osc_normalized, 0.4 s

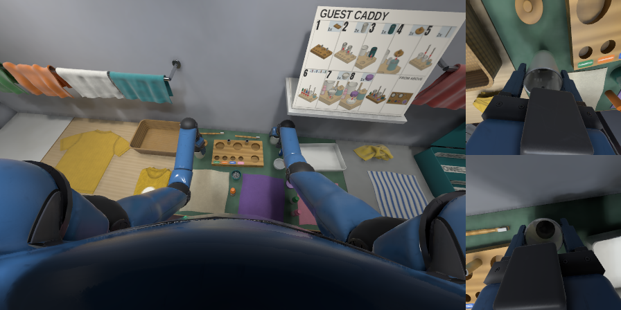R 706 -235 69, 42 0 -91, 0 -100 0, 66. L 538 241 111, 0 0 -100, -42 -91 -1, 66. Base. Camera 94 5 902, 47 3 -88, 7 -100 0

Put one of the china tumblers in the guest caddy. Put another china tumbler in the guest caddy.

[0.000, 0.000, 0.000, 0.000, 0.000, 0.000, -0.29, 0.189, -0.265, 0.042, 0.000, 0.000, 0.000, -0.31, 0.000, 0.000, 0.000]
